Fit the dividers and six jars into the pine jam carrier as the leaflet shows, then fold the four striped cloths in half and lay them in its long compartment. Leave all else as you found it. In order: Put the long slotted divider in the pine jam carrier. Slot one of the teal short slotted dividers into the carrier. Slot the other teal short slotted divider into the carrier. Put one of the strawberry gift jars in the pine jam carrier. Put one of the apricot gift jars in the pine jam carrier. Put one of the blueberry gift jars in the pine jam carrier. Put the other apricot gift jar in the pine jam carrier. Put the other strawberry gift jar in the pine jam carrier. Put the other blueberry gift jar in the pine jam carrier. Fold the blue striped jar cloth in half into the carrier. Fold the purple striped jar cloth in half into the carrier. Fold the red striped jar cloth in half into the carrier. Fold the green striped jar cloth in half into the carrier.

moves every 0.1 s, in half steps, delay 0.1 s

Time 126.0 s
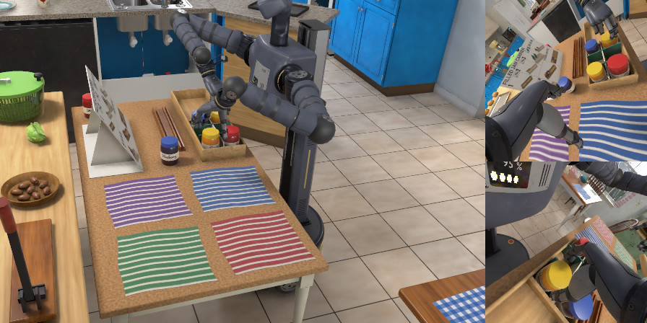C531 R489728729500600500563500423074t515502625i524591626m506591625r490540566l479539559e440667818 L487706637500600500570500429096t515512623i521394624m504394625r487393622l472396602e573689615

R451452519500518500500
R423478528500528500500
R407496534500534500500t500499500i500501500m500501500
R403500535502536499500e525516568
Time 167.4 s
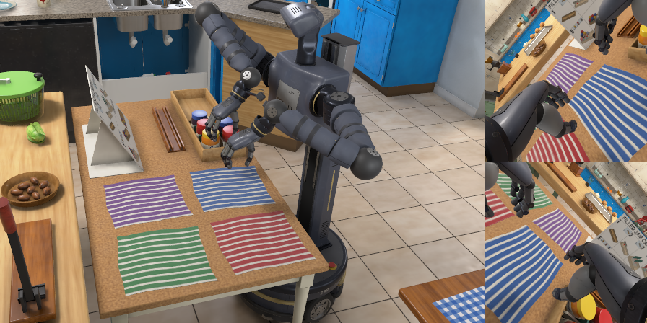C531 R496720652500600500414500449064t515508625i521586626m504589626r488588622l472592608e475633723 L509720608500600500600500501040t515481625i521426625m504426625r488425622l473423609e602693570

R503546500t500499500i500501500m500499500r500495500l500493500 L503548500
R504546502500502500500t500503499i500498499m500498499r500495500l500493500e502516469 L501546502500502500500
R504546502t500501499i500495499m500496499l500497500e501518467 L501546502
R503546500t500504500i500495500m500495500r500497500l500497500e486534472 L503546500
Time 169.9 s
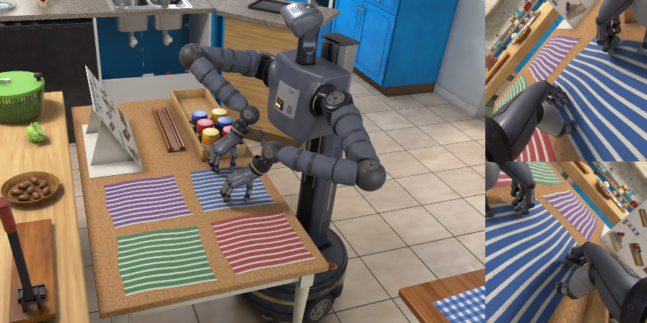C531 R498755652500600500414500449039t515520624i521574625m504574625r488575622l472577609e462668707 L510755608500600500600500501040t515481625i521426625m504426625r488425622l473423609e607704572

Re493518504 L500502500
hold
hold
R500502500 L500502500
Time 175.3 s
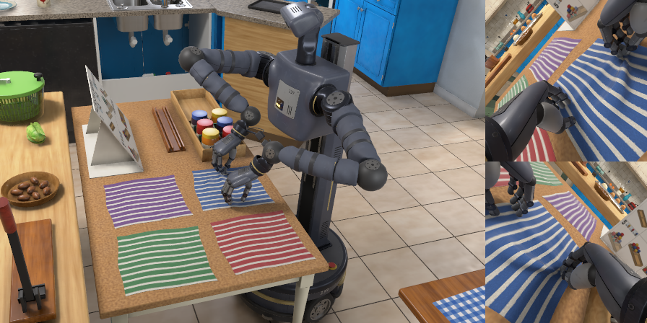C531 R497756652498600499414498449000t516546622i521556625m504556625r488551622l472553609e462670707 L510754608498600500600502501031t516475625i521428626m503430625r487428622l471428610e608704573

hold
hold
Rt501506498i500493497m500496499
Rr500499500
L500504500
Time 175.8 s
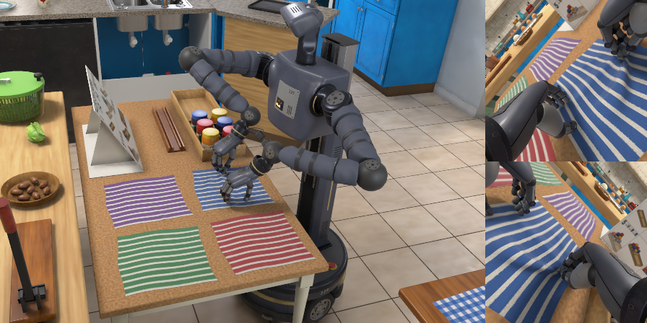C531 R497756652498600499414498449000t516547622i521555625m504555625r488551622l472552609e462670707 L510754608498600500600502501042t515482625i521425625m504425626r488424622l473422609e608704573

L500510500
Ri499493498 L501510502
L501508502
Rt501506497l500499500
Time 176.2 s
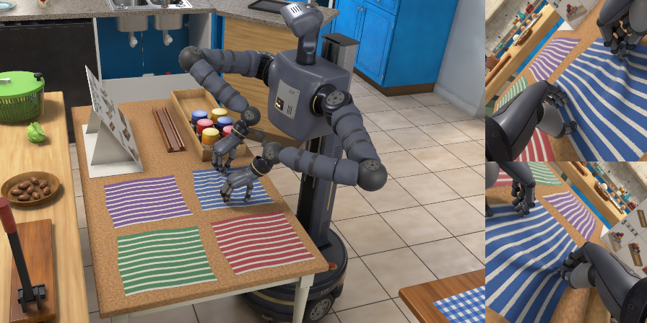C531 R497756652498600499414498449000t516547622i521555625m504555625r488550622l472552609e462670707 L510755608498600500600502501042t514482624i521425625m504425626r488424622l473422609e608704573

Ri499492497 Lt501500500
Rt501506498r500499500
Rm500498499 L502508499
Lt502500500
hold
Lt502499501i500502500m500502500r500502500l500501500
Lt501497500r500506500l500506500
Lt501491499i500505499m500503499
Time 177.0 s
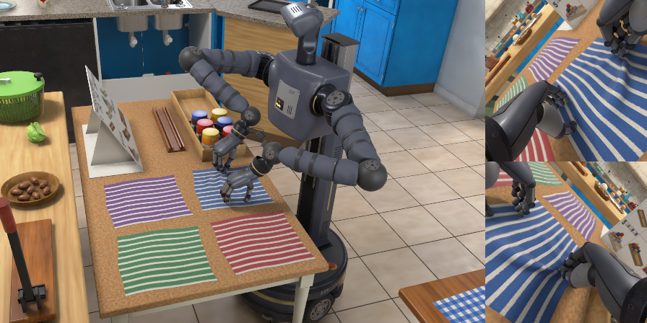C531 R498756652498600499414498449000t514548622i521555625m504552624r488549622l472551609e462670707 L510755608498600500600502500042t514482624i521425625m504425626r488425622l473422609e608704573

Lt502485498i500507499m500504499r500505500l500505500
Lt502485497i500507499m500504499l500503500
L497508500t502485497m500503499r500502500
Lt501488498i500504500m500504500r500503500l500503500
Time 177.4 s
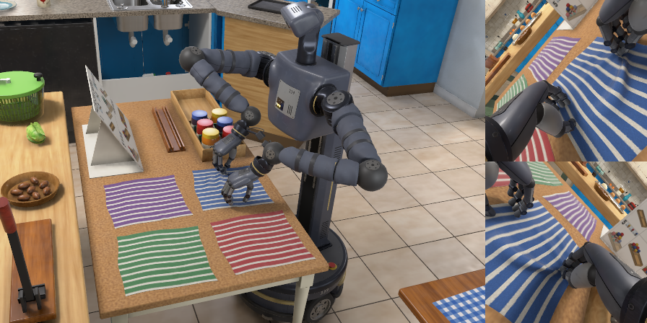C531 R498756652498600499414498449000t514548622i521555625m504552624r488549622l472551609e462670707 L510755608499600500600501501029t515475624i521432624m504429625r488431622l473429609e608704573

Lt500495499i500503500r500503500l500504500
Lt500499500m500503500r500504500l500504500
Lt500502501m500502500r500504500l500504500
Lt500503501
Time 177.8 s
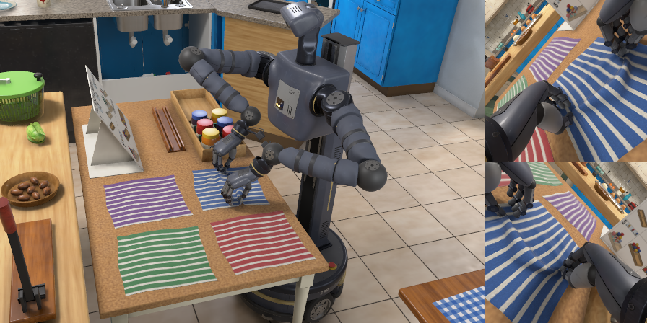C531 R498756652498600499414498449000t514548622i521555625m504552624r488549622l472551609e462670707 L509756608497600500600503501015t516464621i521436624m504433624r488435622l472433609e608704573

Ll500502500
Lm500502500r500501500
Lt500497500i500503500m500503500
Lt500493499i500504500m500504500
Li500505499r500501500l500501500
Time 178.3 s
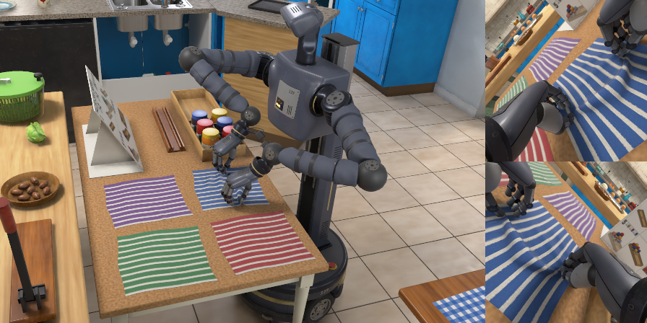C531 R498756652498600499414498449000t514548622i521555625m504552624r488549622l472551609e462670707 L509756608497600500600503501016t516466622i521437624m504433625r488438621l472436609e608704573

Lt500494498i500506498m500505499r500502500l500502500
Lt500496499m500504499r500503500l500503500
hold
hold
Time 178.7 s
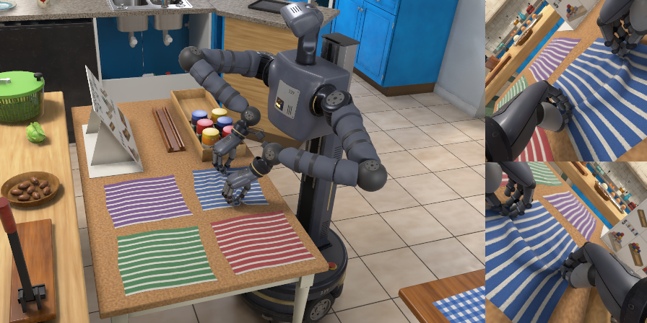C531 R498756652498600499414498449000t514548622i521555625m504552624r488549622l472551609e462670707 L509756608497600500600503501004t516458621i521442623m504437624r488440622l472438609e608704573

Lt500499500i500501501m500504500r500501500l500501500
hold
Lt500498499i500502500r500501500l500501500
Li500503499m500505499r500502500l500502500
Lt500498500
Li500502500
R498502501 L504504499r500501500
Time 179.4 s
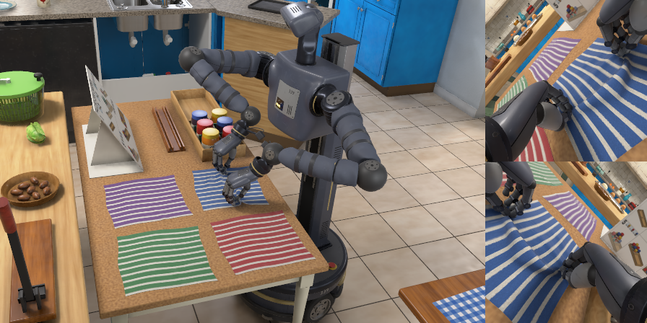C531 R498756652498600499414498449000t514548622i521555625m504552624r488549622l472551609e462670707 L509756608497600500600503500000t516456620i521444623m504439625r488443622l472442609e608704573

R498500501 L504502499t500497499m500504499r500501500l500501500
R498496501 L503498500i500503499m500504499r500502500
R500492500 L502494499m500503500l500502500
R500486500 L500486500m500502500
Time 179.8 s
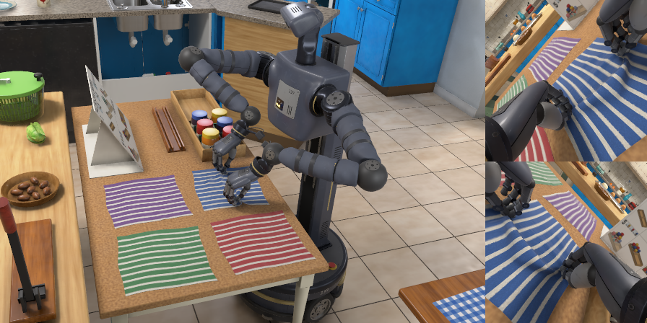C531 R497755652498600499414498449000t514548622i521555625m504552624r488549622l472551609e462670707 L510756608498600500600502501000t516455621i521444624m504443624r488445622l472443609e608704573

R500482500 L500482500t501497499i500503499
R500480500 L500480500i499504499r500501500
R500478500 L500478500t499509504i500496502m500498502l501501500
R500478500 L500478500t499505504i500501502m500502502r500505500l501505500
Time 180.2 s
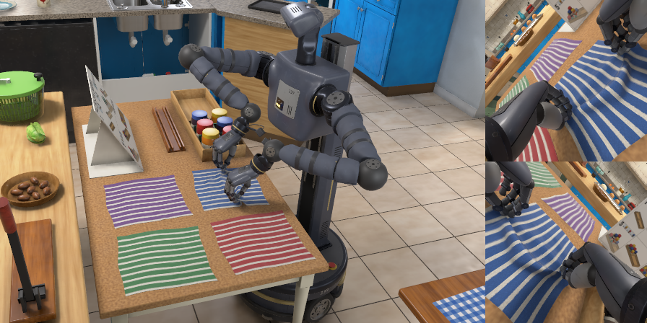C531 R498752652498600499414498449000t514548622i521555625m504552624r488549622l472551609e462668708 L510752608498600500600502501000t516455621i521445624m504444624r488446622l472444609e608703573

R500480500 L501480502i500502501m500503501l500505500
R500484500r500502500l500501500 L500484500t500496501i500506500m500506500r500501500l500501500
R500488500 L498488501t500495499i500504499m500502499r500499500
Rt501496501i500497499m500501500 Lt501490497i500506498m500503499
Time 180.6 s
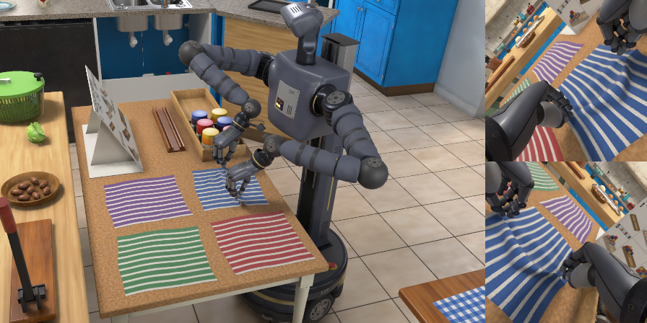C531 R498748652498600499414498449000t514548622i521555625m504552624r488549622l472552609e462666710 L510748608498600500600502501000t515460625i521446626m504447626r488450622l472448609e608702572

Ri500498500 L500498500t502485494i499509496m501504498
R500500500t501496501 Lt501491497i499506498m500503499
L500500500t501497499i500503499m500501500
Rt501494501i500503500m500504501r499505501l499505501 Lt501503500i500498500m500496501r499495501l499496501
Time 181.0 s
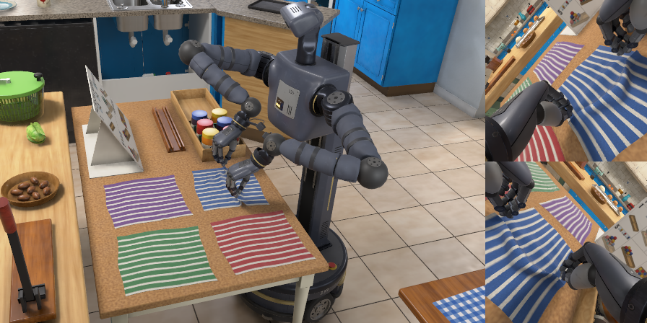C531 R497747652498600499414498449000t514544623i521554626m504553624r488551622l472552609e462665710 L510747608498600500600502501000t514456624i521448626m504449625r488449622l472447609e608701572

Rt500481502i501514501m500517502r499519502l498516502 Lt500518502i500489502m500486502r499482502l498484502
R500500500499502498500t500470502i500523501m500527501r500529501l499525501 L500500500502498499500t500530501i501473501m500470501r500471501l499474501
R498502501499504498500t500473501i500523500m501521500r501522499l501524499 L499502498503496500500t500529500i500473500m500475500r501478499l501474499
R498502501497506500500i500517498m501514499l502516499 L497502500503494500500i500483498m500486499
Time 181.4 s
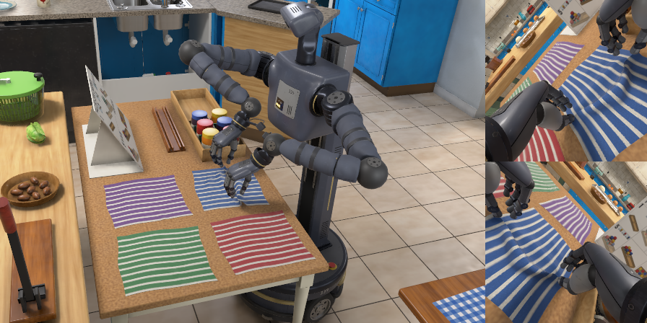C531 R498747652499600499414498450028t514526625i521568627m503570626r487569624l470568611e462665710 L510747608498600501600502501024t515473626i521434627m504434627r487431624l470431612e608702572

R497502500497508500500r500507499l502510499 L497502500503494500500i499492498m500492499r500492499l502492498
R499502498497508497500l501505499 L497500497503494500500i500497499l501497499
R499502498497508497500i500501500 L497500497503492500500
R498502501496508498500 L499502498503492500500
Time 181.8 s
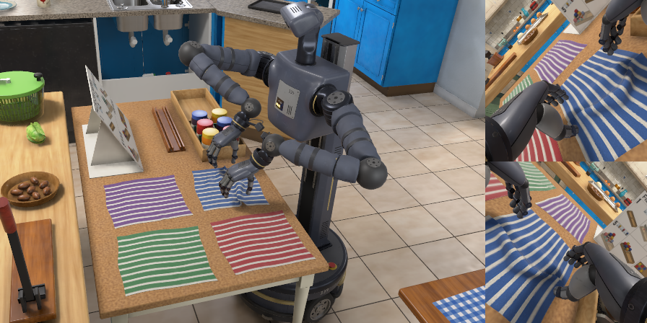C531 R497747652500600497411498454059t515510625i521584625m504584625r488583622l472586610e461666710 L509748607498600503600502506059t515490625i521416625m504416626r487416622l473414609e607702572

R498502501496510498500 L497502500504494499500
R497502500497510497500 L497502497504494499500
R499502498499508498500 L497502497503492500500
R497502500497508500500 L499502498503492500500
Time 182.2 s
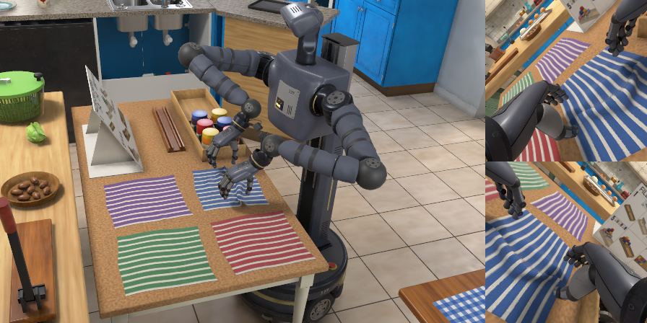C531 R497748652501600494408499460060t515509625i521584625m504584625r488584622l472587609e461668710 L509748607498600506599501511060t515491625i521416625m504415625r487415622l473414609e607702572

R499502498496508498500 L497502500503492500500
R497502500496508498500 L497502500503494500500
R498502501497508497500 L497502500504494499500
R498502501497508497500 L497502497504492499500
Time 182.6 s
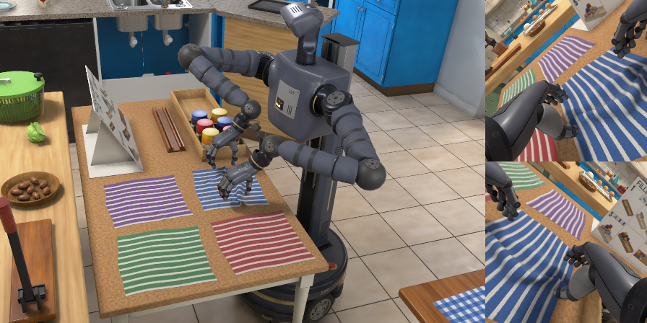C531 R496748652501600492406499466060t515509625i521584625m504584625r488584622l472587609e461669709 L508748607498600508599501517060t515491625i521416625m504415625r487415622l473414609e607703572

R499502498496508498500 L497502497503492500500
R499502498497508500500 L497502500503494500500
R500502500499508498500 L497502500503494500500
R500506500497506497500 L499508498503496500500
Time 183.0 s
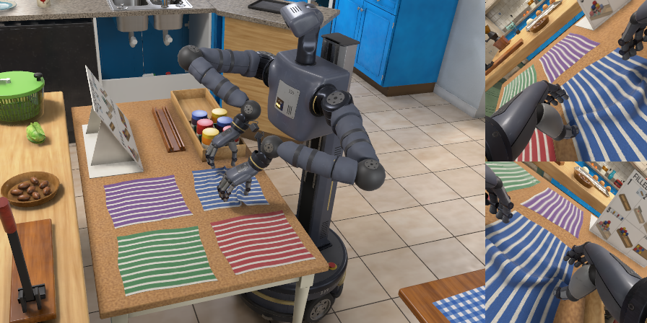C531 R496749652502599490404499472060t515509625i521584625m504584625r488584622l472587609e461670709 L508749607498599510598500522060t515491625i521416625m504415625r487415622l473414609e606703572

R498512501497506500500 L499514498503498500500
R498518501 L500520500
R500522500500500500500e502508493 L500522500
R500522500 L501520502
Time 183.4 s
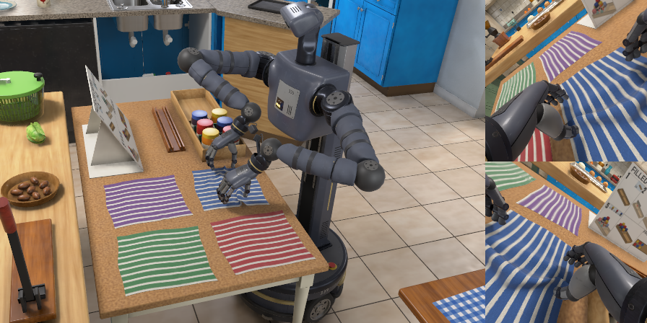C531 R496751652502599488403500476060t515509625i521584625m504584625r488584622l472587609e461673708 L507752606497599512597500524060t515491625i521416625m504415625r487415622l473414609e606704573

R500518500 L500516500
R500514500 L500510500
R500508500e496518501 L500506500
R500504500e495518504
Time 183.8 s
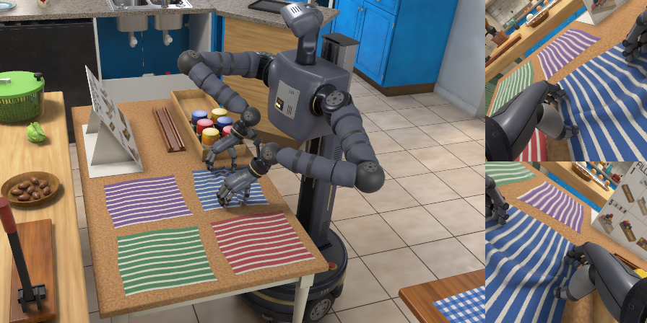C531 R496755651503599488403500476060t515509625i521584625m504584625r488584622l472587609e461674707 L507755606497599512597500524060t515491625i521416625m504416625r487415622l473414609e606706573

L500506500
hold
Rm499501501
L501504502
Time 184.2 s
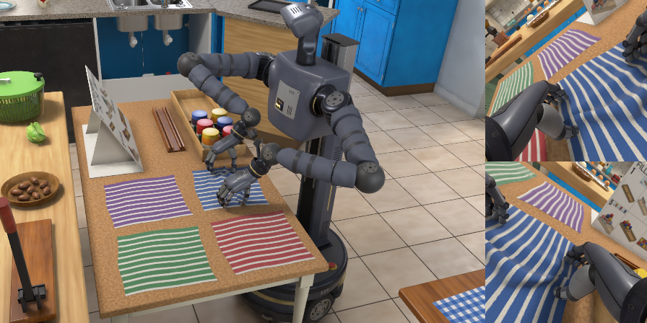C531 R496755651502599488403499475060t515509625i521584625m504584625r488584622l472587609e460677708 L507755606496599512597501524060t515491625i521416625m504416625r487415622l473414609e606706573

hold
R498504501
Rt500499499i500499500r500497500l500497500 Lt500497500i500501500r500505500l500504500
Rt500504499i499497500m500499500r500494500l500494500 Lt500493500i500504500m500502500r500507500l500506500
Rt501510499i499494500m500497500l500494500 Lt501492499
R500504500t500501500i500499500m500499500r500499500l500498500 Li500503500m500503500l500503500
Rt500499500i501500500m500498500r500503500l500503500 Lt500497500i500503500m500504500r500503500l500503500
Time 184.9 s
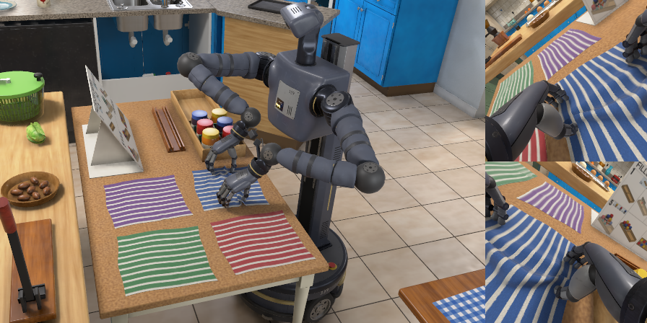C531 R496755651502599488403499475054t515513624i521581625m504583625r488579622l472581609e460677708 L507755606496599512597501524053t515485624i521419625m504416625r487421622l473419609e606706573

Ri500501500 Lr500503500l500503500
Rt500500501m500500501r500499500l500499500
Rt500505500i500497500m500499500r500496500l500495500 Lt500501500r500500499l500499500
Rt500510499i500495500m500498500 Lt500503500i500499500r500497500l500497500
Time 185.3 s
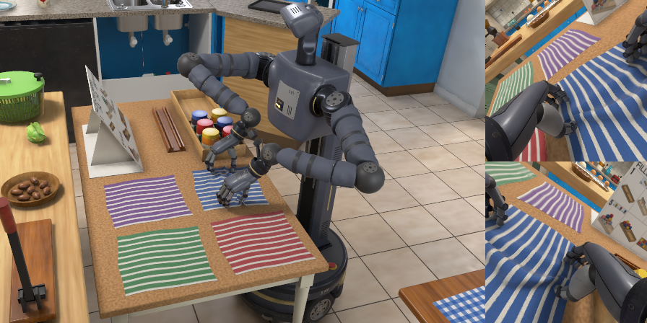C531 R496755651502599488403499475054t515513624i521581625m504583625r488581622l472583609e460677708 L507755606496599512597501524048t515482624i521422625m504416625r487424622l473422609e606706573

Rt501511499i500494500m500497500r500497500 Lt500504500i500498500m500504501r500496500l500495500
Rt501510499i500494500m500495500r500497500l500498500 Lt500501500i500499500r500498500l500498500
Rt500505499r500496500l500497500 Li500501500m500505500
Rt500501500m500494500r500495500l500496500 Lt500496500i500502500m500501500r500503500l500504500
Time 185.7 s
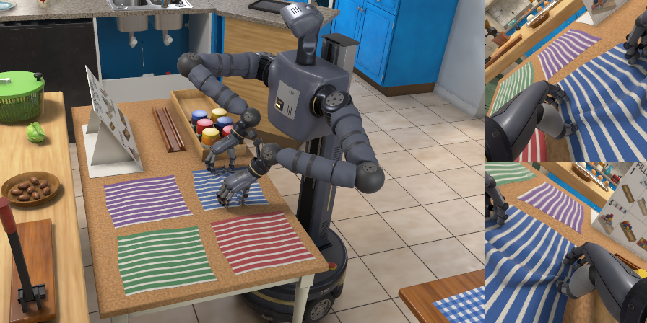C531 R496755651502599488403499475040t516524624i521575625m504583625r488577622l472578609e460677708 L507755606496599512597501524051t515485624i521421625m504417625r487421622l472418609e606706573

Rt499498501l501496500 Lt500492500i500504500m500502500r500503500
Lt500488499i500506500m500503500r500503500
Rt500497500i500501500m500495500r500501500l500501500 Lt501488498i500506499m501505500r500503500l500502500
Rt500496500i500502500m500495500r500503500l500503500 Lt501491498i500506499m501507499r500504500l500503500
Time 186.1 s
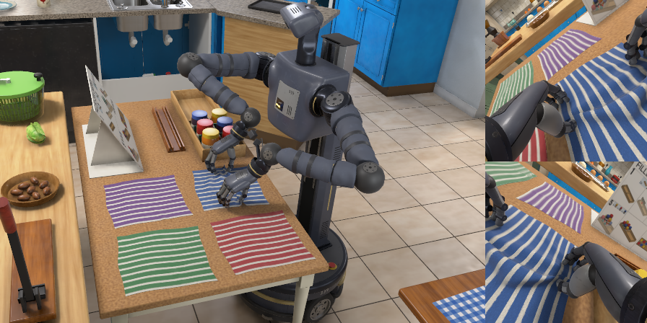C531 R496755651502599488403499475038t515524624i521573625m504581625r488572622l473574609e460677708 L507755606496599512597501524041t515477624i521425625m504417625r487424622l472422609e606706573

Rt500495500i500503500r500503500l500504500 Lt500497500m500507500r500504500l500504500
Rt500501500i500499500m500500501r500499500l500499500 Lr500503500l500504500
Rt500507499i500496499m500499500 Lt499502500m500505500r500503500l500503500
Rt501512498i500493499m500497500 Lt499503501i500500501l500503500
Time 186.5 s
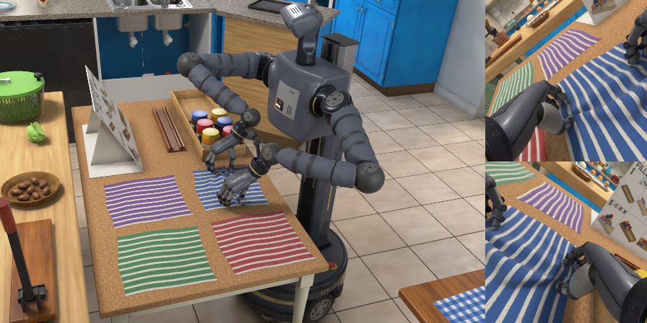C531 R495755651502599488403499475042t515520624i521575625m504581625r488574622l472576609e460677708 L507755606496599512597501524030t516470623i521431624m504420625r487428622l472426609e606706573

Rt501512498i500494499 Lt500503501i500499501r500502500
Rt501509499i500496500m500496500r500499500
Ri500497500m500495500r500498500l500498500 Lt500501500r500501500l500501500
Rt500501500m500494500r500497500l500497500 Lt500501500r500501500
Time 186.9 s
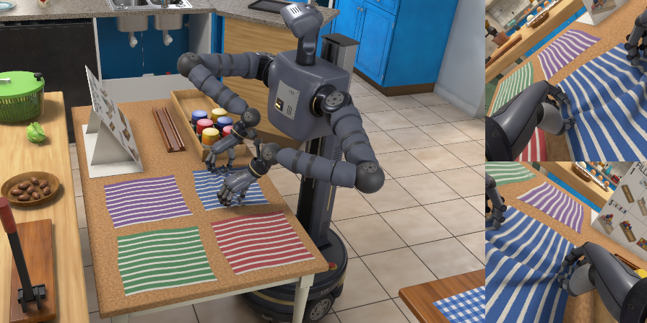C531 R496755651502599488403499475025t516534622i521567624m504581625r488572622l472574609e460677708 L507755606496599512597501524033t515473624i521430625m504421625r487431622l472429609e606706573

Rt499498501r500497500l500497500
Rt499496501i500501501m500495500l500498500 Lt500501500m500504500
Rt499495501i500502501r500498500l500498500 Lt500501500
Rt499496501 Lt500501500
Rt499497501 Lt500501500i500499500
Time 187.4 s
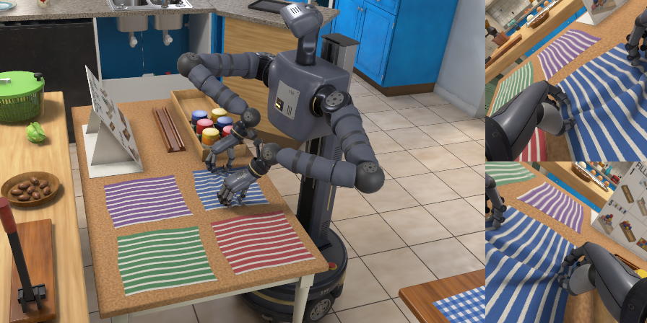C531 R495755651502599488403499476027t516532623i521567625m504581625r488569622l472571609e460677708 L507755606496599512597501524034t515474624i521430625m504421625r488432622l472430609e606706573

Rt500498501i500501500 L503504500
R504500502t500496500i500503500r500503500l500502500 L503500500t500503500i500498500r500497500l500498500
R504496502t500491500i500507500m500496500r500507500l500507500 L503496500t500506500i500496500m500503500r500493500l500494500
R501492502t500489500i500508500r500509500l500509500 L503494500t500507500i500495500m500501500r500492500l500491500
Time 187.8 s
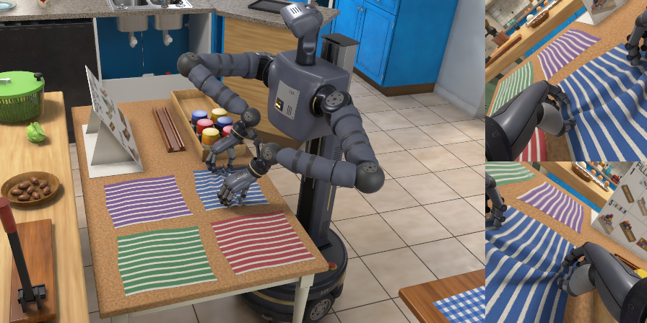C531 R496755651502599488403499475032t515527624i521569625m504578625r488570622l472571609e460677708 L507755606497599512597500524036t515477624i521428625m504423625r487430622l472429609e606706573

R500490500t500499500i500499500m500496500r500499500l501500500 L501492502500498500500t500501500i500499500m500504500r500498500l500497500
R500494500501498504500m500495500 L505494503497496503500i500502500
R501496502501498507500m500495500l500496500 L508496503494494505500i500502500
R503498500501498504500t500501500i500501500m499500500 L507500502
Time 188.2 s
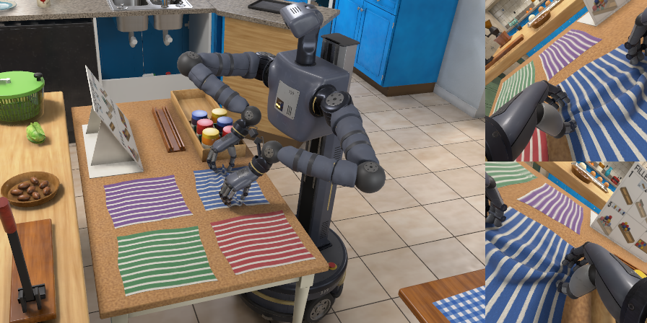C531 R496754652501599489403498475033t515523624i521570625m504573625r488571622l473573609e461676708 L508754607496599510597502526038t515480624i521427625m504427625r487426622l472424609e607706573

Rt500505500i500498500m500499500
R500506500t500498500i500501500m500500501 L500504500
R500510500t500503500i500497500m500498500 L498508501
R500512500t500498500i500500501m500498500 L500510500
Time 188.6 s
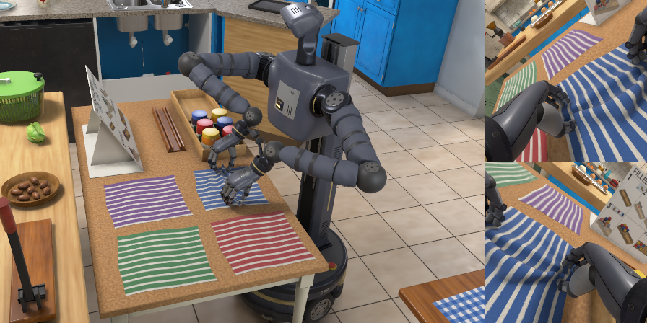C531 R496754652500599489403497474031t515524624i521570625m504572626r488570622l472573609e461675707 L508754607494599509596503527037t515479624i521427625m504427625r488427622l472424609e608706573

R500510500i500500501 L500510500
Ri500501500
hold
R500504500500500500500 Lm500499500
hold
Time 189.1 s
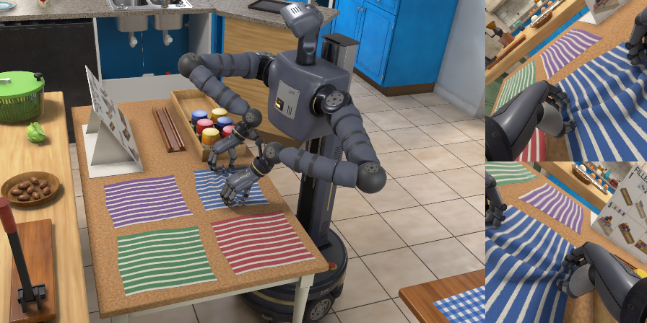C531 R496755651499599489403496474030t515524624i521570626m504570625r488570622l472573609e461677706 L508755607494599509596503527037t515479624i521427625m504428625r488427622l472424609e608706573

Rt499499501 Lt500501500r500502500l500503500
Rm500499500 Lt500495500i500503500m500501500r500506500l500506500
Rt499498501 L503504500t501489498i500506499m500503499
L504504502t501480496i500511498m500506499l501504500
Rt500501500i500499500r500496500l500496500 Lt502476493i499512497m500508498r500503500l501503500
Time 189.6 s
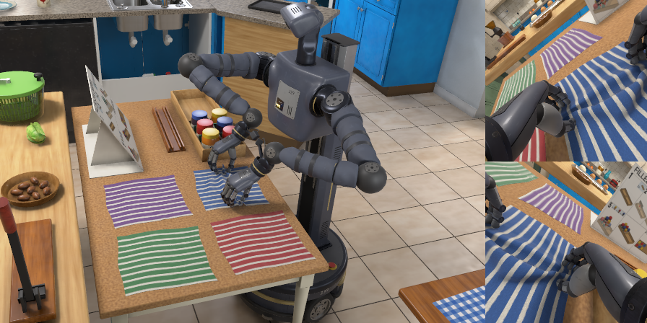C531 R496755651499599489403497474030t515525624i521570626m504570625r488570622l472573609e461677706 L509755607495599509596503527028t516473623i521432625m504429624r488432622l472430609e608706573

R501504502t499500500i500498500m500498500r500499500l500498500 L503502500t501484495m500507499r500503500l500503500
R504504502t500501500i500499500m500499500r500497500l500497500 L504502502t500494498i500505499m500506499r500505500l500505500
R504504502t500506498i500497499m500498499r500496500l500495500 L504500502t500502502i500501501r500505500l500505500
R504504502t501512497i500494498m500496499 L504500502t499504503m500502501r500505500l500504500
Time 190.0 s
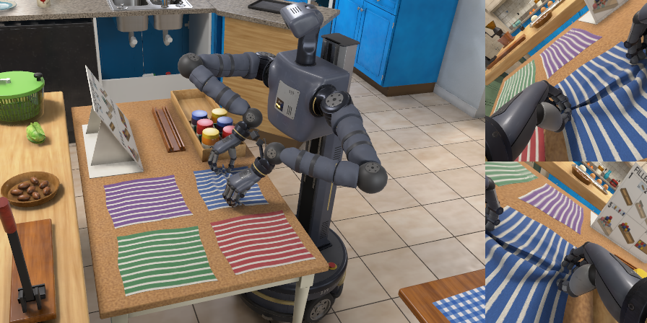C531 R496755652499599489403497474028t515526624i521568625m504570625r488567622l472569609e461677706 L509756607494599509596503527002t517455619i521441623m504437623r487436622l472435609e609706573

R504504502t501518495i500491497m500494498 L506500500t499505503m500501501r500504500l500503500
Rt502520493i499490497m500493498 Lt499504502m500501501r500504500l500503500
R505502503t502517493i499491498m500492498r500498500l501499500 L504502502t500504502i500499501r500504500l500503500
Rt501511496i500493499m500494499r500497500l501498500 L504502502t500503501m500502500
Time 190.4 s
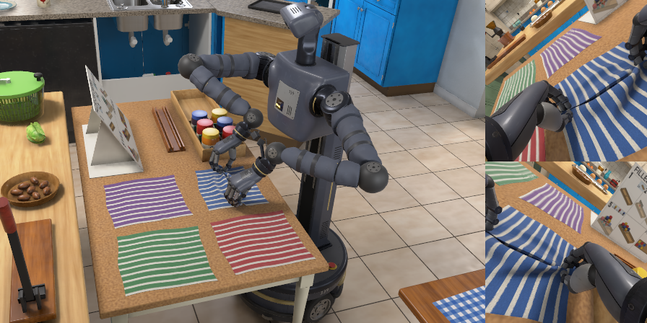C531 R497756652499599489403496474002t516545619i520559623m504564623r488565622l472565610e461677706 L510755607494599509596503527007t516461622i520441624m504437624r487441622l472439609e609706573

R504502502i500492498r500496500l500497500 L504502502500500500500l500502500
R506502500i500491497m500497500r500496499l500497500 L504502502t500499500i500502500m500504500r500501500
R506502500t501507498m500497500r500495499l500497500 L504502502t500496499
R504502502i500491498 L506502500t501493498i500504499m500505499r500501500
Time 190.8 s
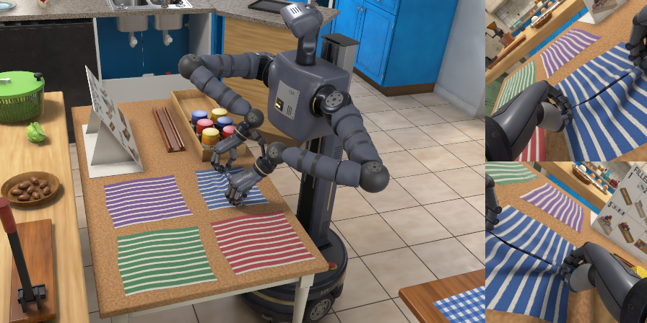C531 R498756652499599489403496474000t516547619i521560624m504560624r488561622l472562610e462677705 L511755608494599509596504527008t516462623i520441625m504438625r487443622l472441609e610706573

R504502502m500496499l500498500 L506504500t501491496i500506498m500506498r500502500l500501500
R504502502r500498500l500498500 Lt500494498m500505499l500502500
R504502502t500505498l500498500 L503502500t500497499i500503499
Rt500504499i499492498m500498500 Lt500498500m500502500
